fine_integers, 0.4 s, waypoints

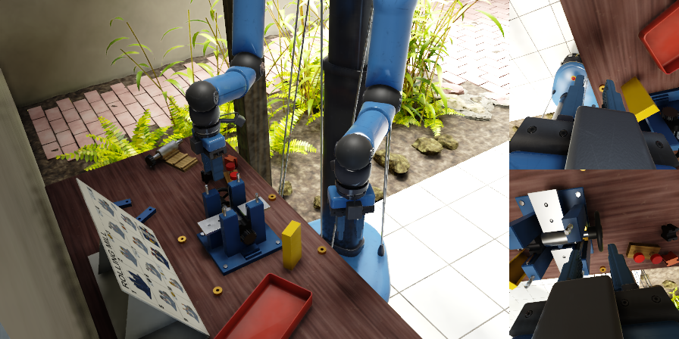R 472 -81 989, 0 1 -100, -35 -94 -1, 40. L 457 316 963, 0 0 -100, 64 -77 0, 30. Base. Camera 1221 696 1778, -61 -52 -60, -60 79 -7
47195,-8063,98949,-30824,5508,4,4008,45692,31602,96344,29507,10705,61,2991,0,0,0

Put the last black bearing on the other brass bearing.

38353,-20087,93160,-31020,4592,-48,4008,45715,31619,96325,29511,10707,60,2991,-3,-9,-3
